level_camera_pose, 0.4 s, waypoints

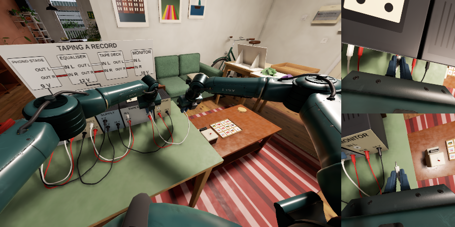R 74 372 509, -19 90 39, 91 2 40, 11. L -123 387 523, -17 92 36, 91 1 40, 11. Base. Camera 479, 0 61 79, 100 0 0
R518593377481590539591502540011 L469597381483592536591501540011 B500500500

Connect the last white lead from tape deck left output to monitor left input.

R518593378481590538591502540000 L467597384483591538592501540000 B500499500
